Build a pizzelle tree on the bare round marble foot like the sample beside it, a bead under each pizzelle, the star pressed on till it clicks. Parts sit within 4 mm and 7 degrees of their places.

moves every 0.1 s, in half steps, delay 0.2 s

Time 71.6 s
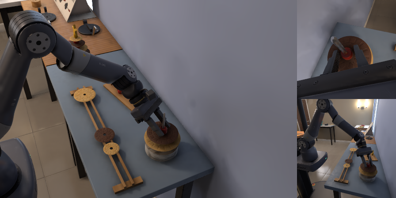C540 R521688430561571464450500413037e433589417

R441458538
R423466552500502500540
R416490564501506502540
R415510570501506502540
R415518571500506500540
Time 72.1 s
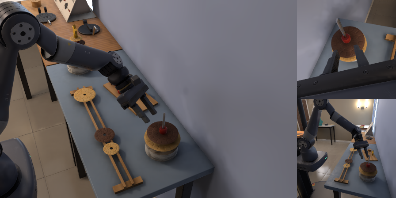C540 R506681441561571463448500414047e422584419

R415518571500506500540
R416518573501506502540
R417518570501506502534
R417518570
R415518571502504499500
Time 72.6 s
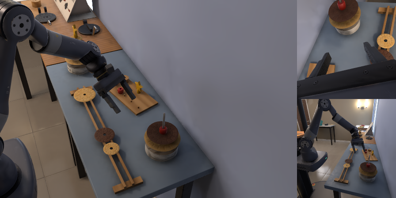C540 R483686461558571460444499417092e414587431

R415518571503506501500
R417516570501506502500
R417516570500506500500
R419516569500506500500
R418516568501504502500
